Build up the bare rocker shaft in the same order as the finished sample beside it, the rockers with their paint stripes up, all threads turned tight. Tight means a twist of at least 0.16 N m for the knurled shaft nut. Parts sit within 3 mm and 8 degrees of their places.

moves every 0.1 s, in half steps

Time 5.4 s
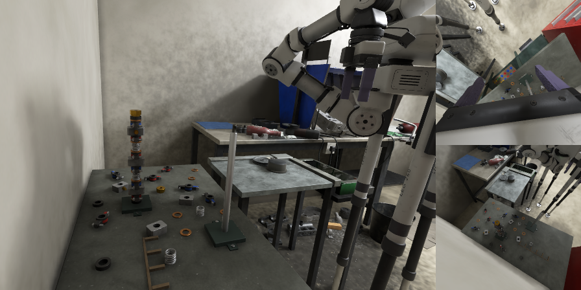C514 R584502404500600500482500402110e552476482

hold
B501501497
B503505488
B507510475
B511514463
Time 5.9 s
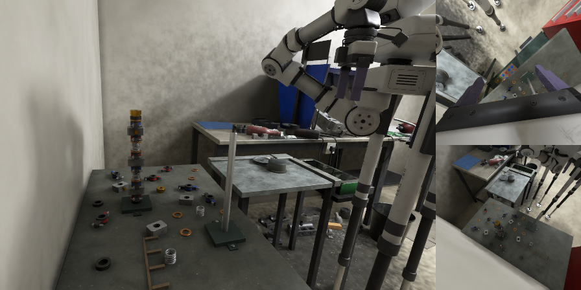C514 R580502407500600500478500403110e552476485

B514518453
B517522444
B519525436
B521526430
B523527426
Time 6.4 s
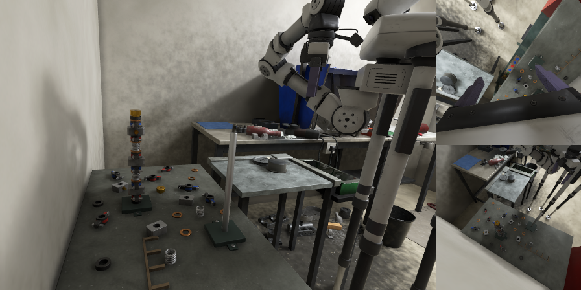C514 R562502422500600500456500410110e552476504

B523528425
B523528425
B522527428
B521525433
B518523440
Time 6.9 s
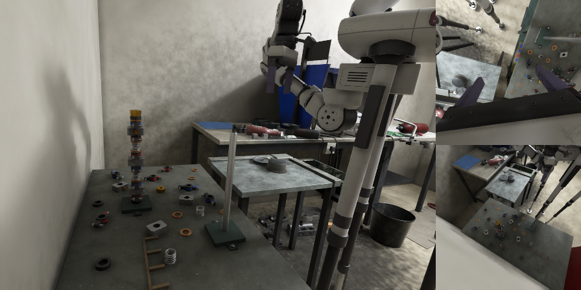C514 R545502445500600500434500425110e558476526

B515520448
B512516457
B509511469
B506507481
hold
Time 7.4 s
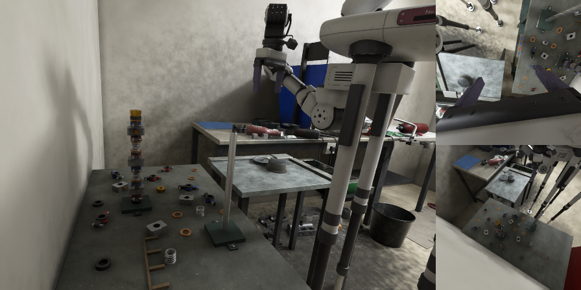C514 R540502457500600500425500434110e564476537

hold
hold
hold
hold
R487514487498504499460
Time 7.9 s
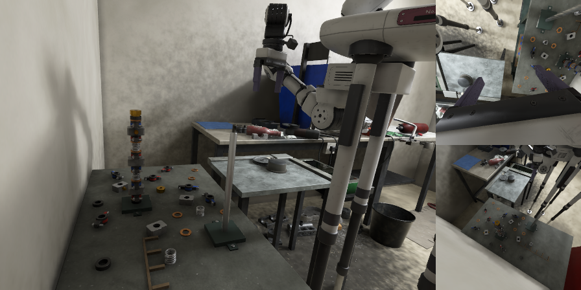C514 R540502456500600500425500434110e564476537

R472528473497508498460
R457540459494512494460
R448548448493516493500
R440552441490520494460e435532468
R438554437489524495467e430542468
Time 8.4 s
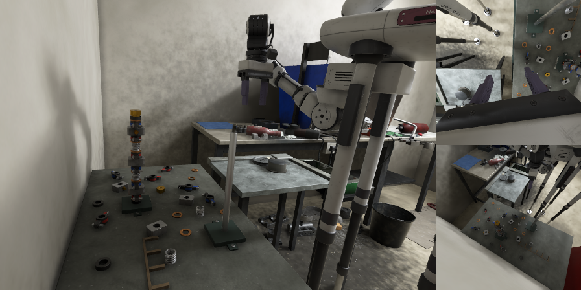C514 R527514444505600493416501446060e553478531

R436558436487526494500
R434556435485528493500
R434554435484530495500e442556468
R434556435484530495500e440566467
R434558435483530494500
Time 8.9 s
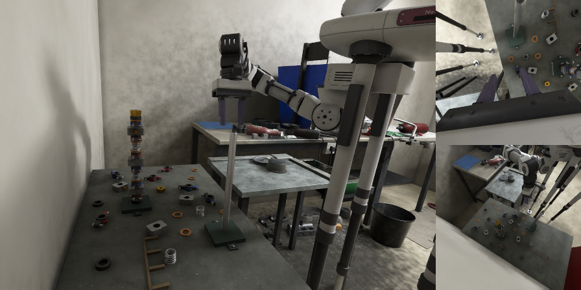C514 R509530427508597479405501469049e537490522

R434554435482532496500
R435554438482532498500
R435554438482532498500
R437554439481532500500
R437552439481532500500
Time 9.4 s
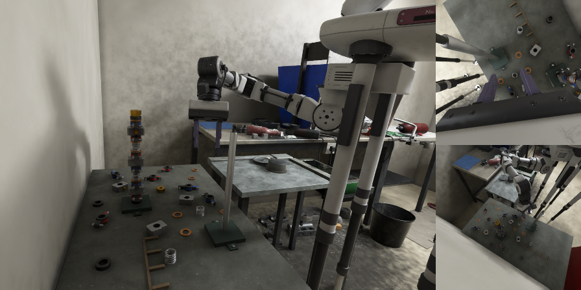C514 R491544411501593462400500498049e529500514

R437552442480532502500
R437554439482532503500
R437556439482532503500
R437556439481534504500
R435558438482534505500
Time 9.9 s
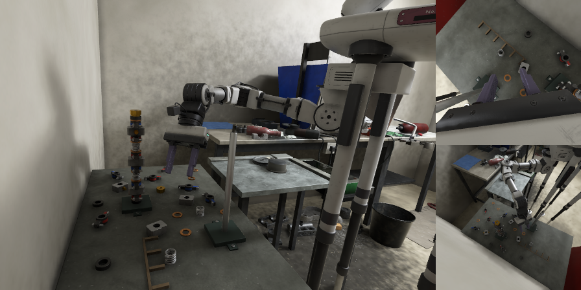C514 R474559395486585450404500527049e523509506

R433558437482532505500
R435560438481530507500
R435560438483530508500
R437560439486528508500
R440560441489524507500
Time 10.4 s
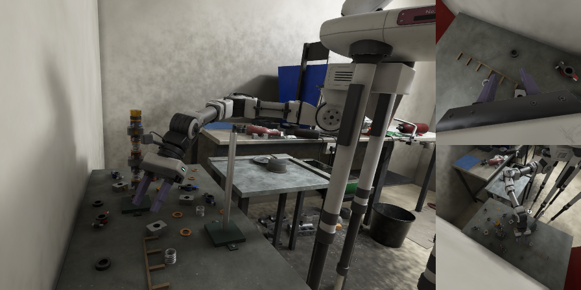C514 R457576379467577445414500551049e517519492

R449556449489522507500
R457550456491518506500
R465542466494514506500
R472536473495510504500
R481528481496508502500
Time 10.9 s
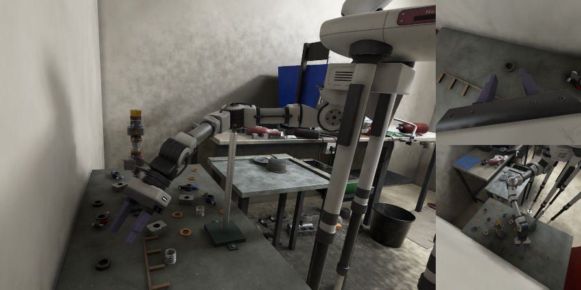C514 R447588369457572445421500562049e515528479

R489520488498506503500
R494510494
hold
hold
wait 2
R492510490
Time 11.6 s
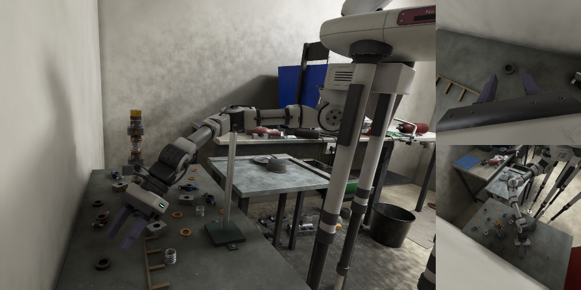C514 R446590368455571445423500563049e515530477

R482522479
R479530473
R479530473
R483526478
R488518485
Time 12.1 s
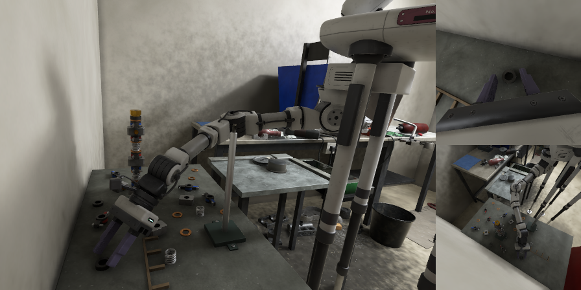C514 R441597362455571445422500563049e516535467

R493510493
R496506495498500499500
hold
hold
hold
R500498500500500500460
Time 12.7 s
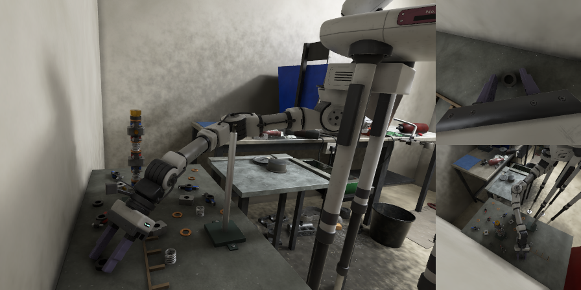C514 R440598361456571445423501563049e516536465

R500500500500500500460
R500500500500500500460
hold
hold
R500500500500500500467
hold
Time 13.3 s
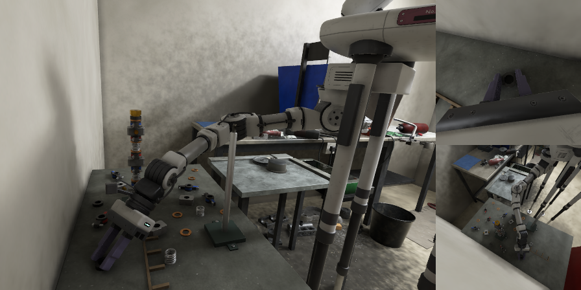C514 R440598361456571445423501563030e516536465

hold
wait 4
R500474500
R502446501
R508420505502496501500
R519408512500492500500
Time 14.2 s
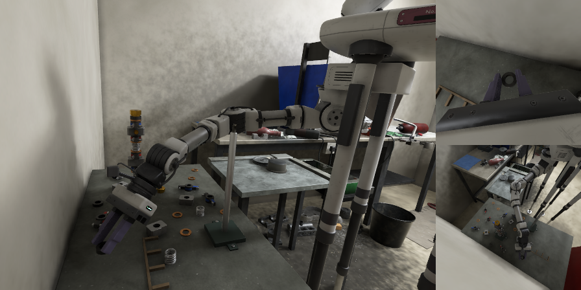C514 R441586362456571444421500562030e515531468

R529402521500490500500
R539404524500486500500
R548406525500484500500
R551408527501484498500
R554408527501482498500
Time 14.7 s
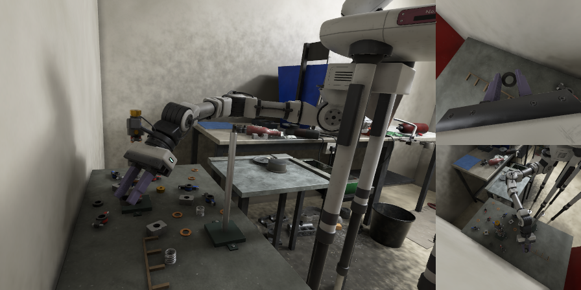C514 R452560368463571440414499552030e515518482

R557410526498482499500
R560414528498482499500
R562414529500480500500
R564414526501480498500
R568418526501480498500
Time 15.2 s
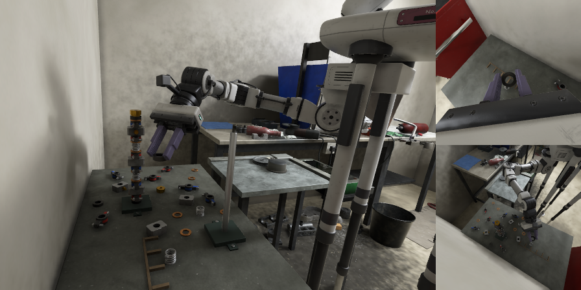C514 R469537375474571434407500536030e519508495

R570420528500480500500
R575424528500482500500
R579430528501484498500
R580438527499484497500
R577450527498486499500
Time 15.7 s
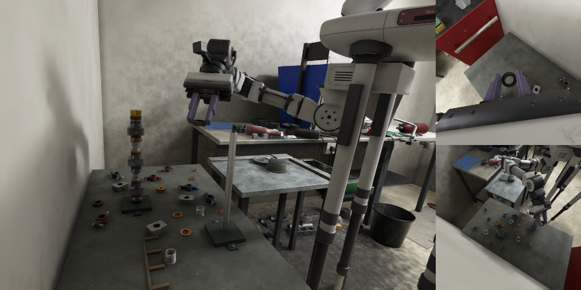C514 R490518382485571431402500522030e524500505

R571466526500488500500
R562482522500492500500
R552494519501494498500
R538502515
R525504509
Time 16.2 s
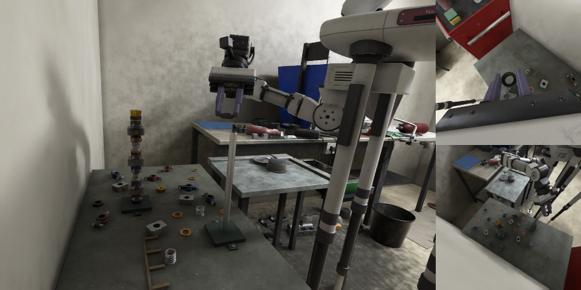C514 R504515387488571431401500516030e528498512

R512504503
R503502502
hold
hold
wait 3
R506500513
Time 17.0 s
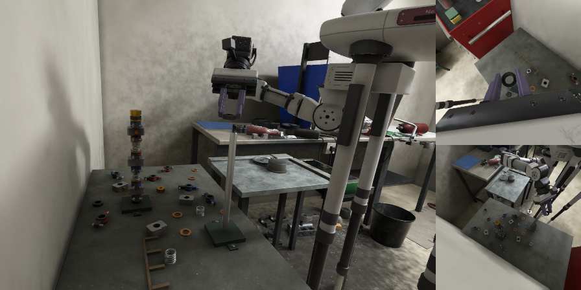C514 R505516388489571431401500516030e528498513

R515502526
R517506530
R516510527498500499500
R510512518
R505516508
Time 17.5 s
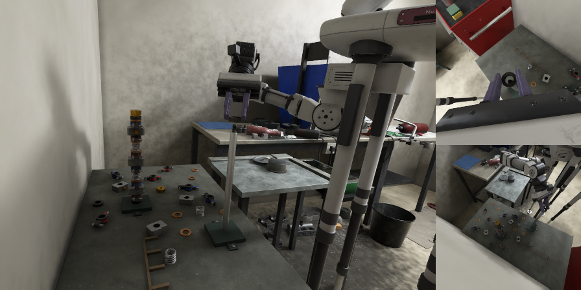C514 R509518394489571430401501517030e532501520

R502522501
R502524501
R499522502
R500518500
R500514500
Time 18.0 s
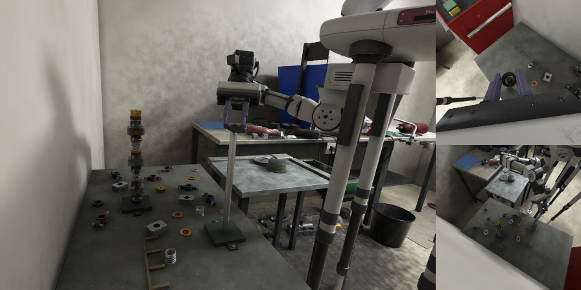C514 R509524394489571430401501516030e532503521

R500512500
R500514500
R500520500
R500530500
R500542500
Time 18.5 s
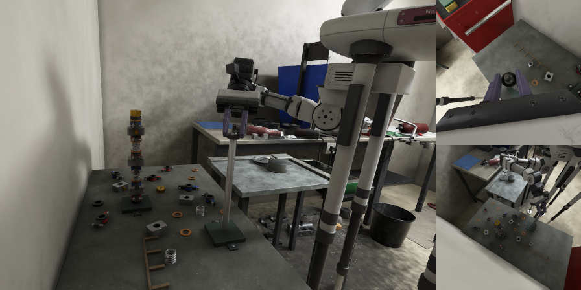C514 R509530394489571430401500516030e532505522

R500560500
R500578500
R500594500499500502500
R499604502
R500610500
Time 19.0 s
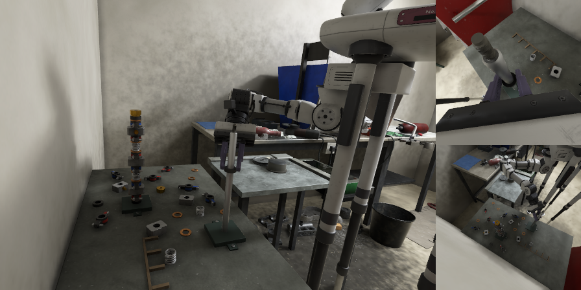C514 R509554394488570430401500516030e532515523

R500610500
R500610500
R499610502
R497610501
R500604500
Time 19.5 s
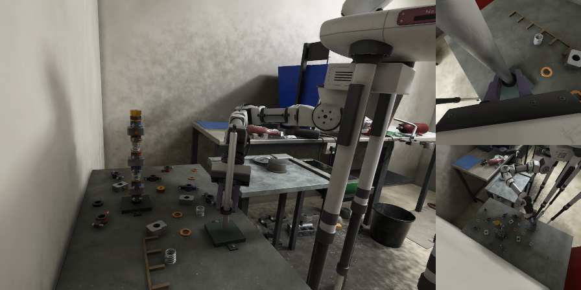C514 R509584394489570430401500516030e533531523

R500580500
R497552501
R500526500
R500514500
R500508500
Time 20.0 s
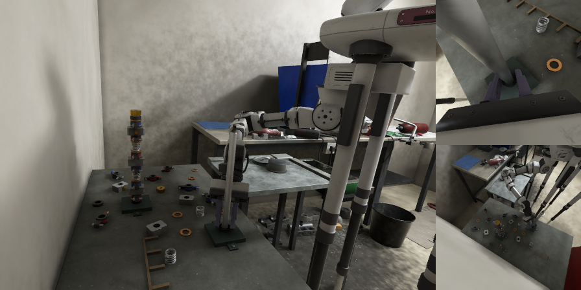C514 R509594394488570430401500516030e534539522

R500508500
hold
hold
hold
R500500500500500500519
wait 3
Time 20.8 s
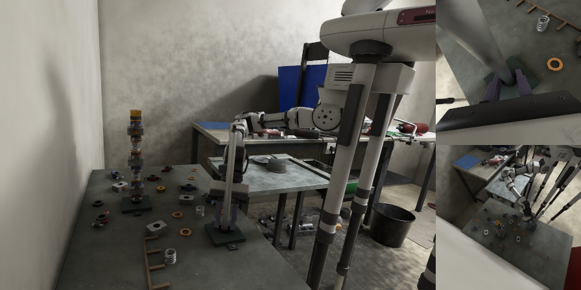C514 R509595394488570430401500516038e534540522

hold
hold
R501492510
R503474525
R504458543
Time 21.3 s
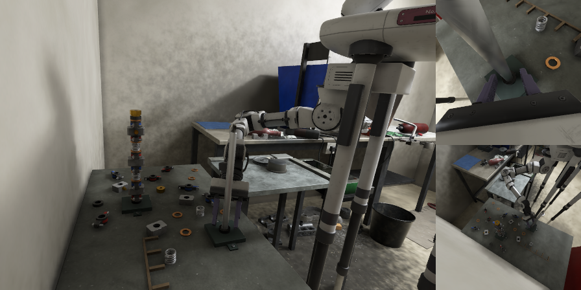C514 R509593397488570430401500516049e535538524

R508450555498498499500
R499454558498494499500
R486462553500490500500
R465472537500488500500
R445480520500486500500
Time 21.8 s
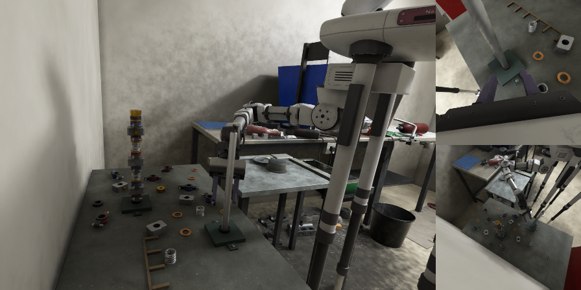C514 R507582410493570429401500510049e543529535

R428490502500484500500
R420504485500482500500
R422516477500482500500
R433522475502484501500
R449526475502488501500
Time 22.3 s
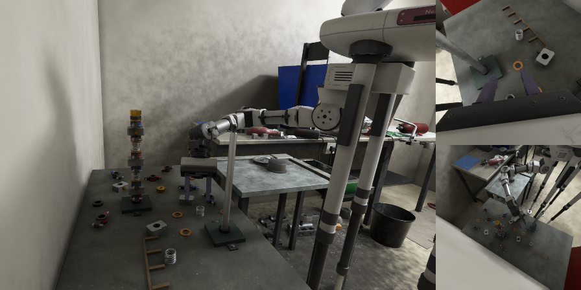C514 R487583407504570429400500494049e534536524

R465530476500492500500
R479528480
R490522486500498500500
R497514493
hold
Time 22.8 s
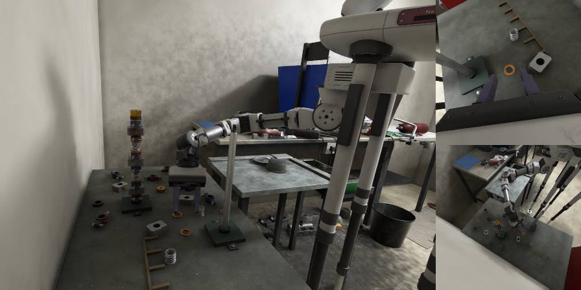C514 R482589403508570429401501490049e530540516

R500502500
hold
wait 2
R502512489
R502524478
R503534469502500501500
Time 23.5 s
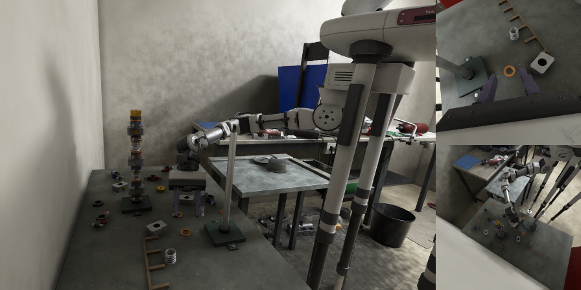C514 R482592401508570429401501490049e530541515

R504534467
R504528472
R503520481
R500512488
R501506494
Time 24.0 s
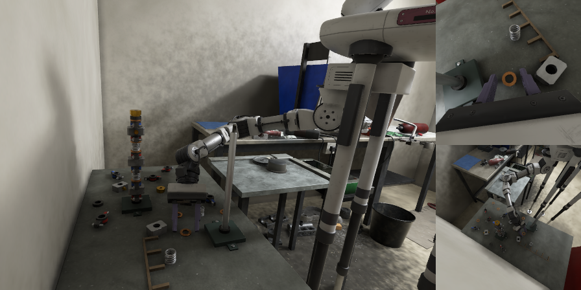C514 R483599394507571430401500490049e528544510

hold
R501502498
hold
R500502500500500500460
R500502500500500500460
R500502500500500500460
hold
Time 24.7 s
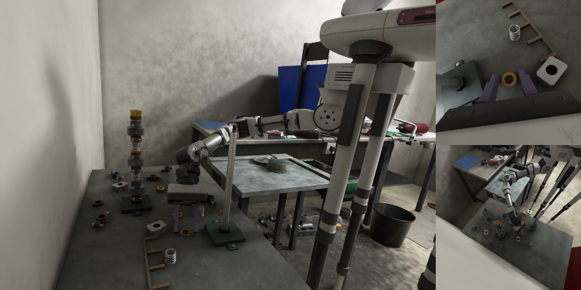C514 R483599394507571430400499490035e528544510

R498502499500500500465
hold
hold
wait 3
R500476500
R500448500
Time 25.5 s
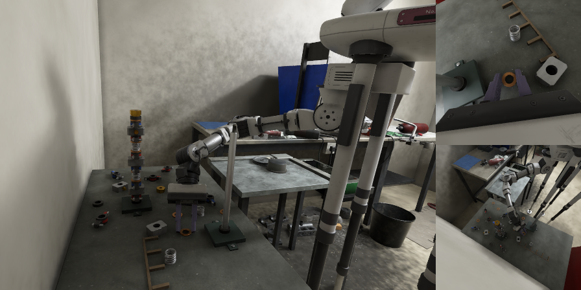C514 R483597394507571430400500490030e527543510

R499422502500502500500
R500410504501506498500
R496402507500510500500
R496398507500514500500
R497398508500516500500
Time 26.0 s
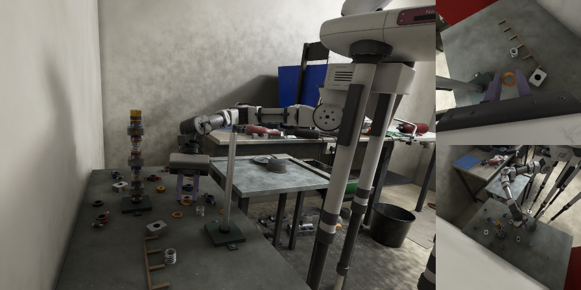C514 R482573395501571430400500498030e527529514

R499398509498518499500
R501398506498520499500
R502398504500520500500
R506400501500520500500
R510400499500520500500
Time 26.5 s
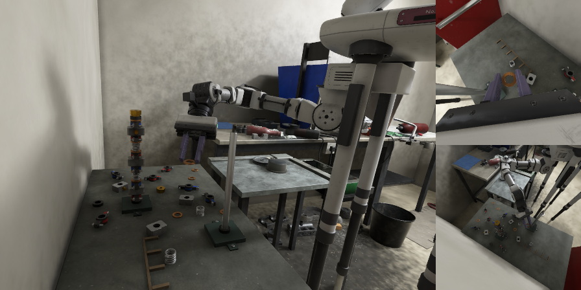C514 R483546397488571430401500516030e529509518

R515400495500520500500
R521402489500520500500
R530410486500518500500
R541420481500516500500e514444490
R549440479500514500500e506468490
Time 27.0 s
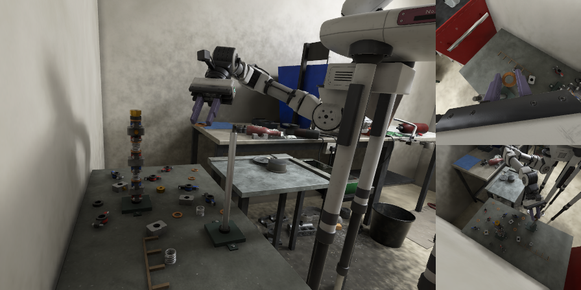C514 R489520394476571434406499533030e534489517

R553462476500512500500e499486490
R551484480500508500500e495500490
R545498485500506500500e497498493
R532506490e497502498
R523506493498502499500e495508497
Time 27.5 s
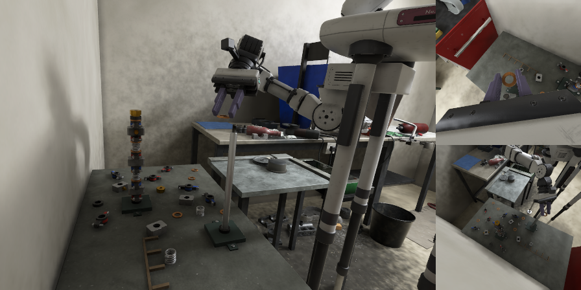C514 R501516389471571436409499541030e533487514

R512506496e496510500
R503502499
hold
hold
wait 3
R510500511
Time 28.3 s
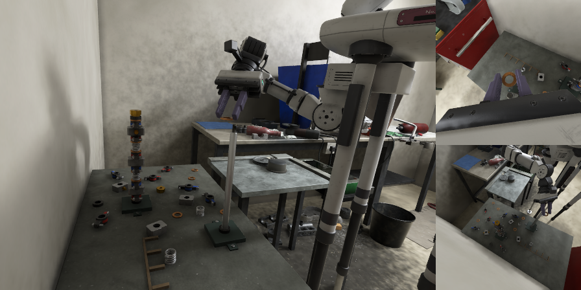C514 R503516388471570435409500541030e533488514

R520502524
R523508531
R519512526503500499500
R514514516
R507516507
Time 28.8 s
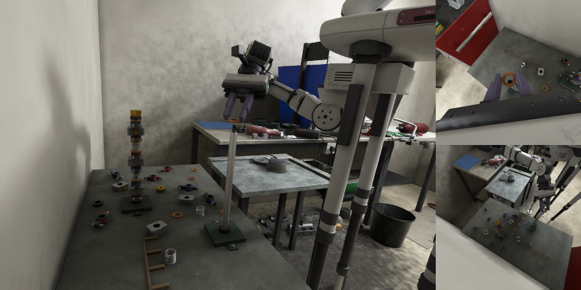C514 R508519394471571436409500541030e536488520

R502520504
R500524500
R500524500
R500518500
R500514500
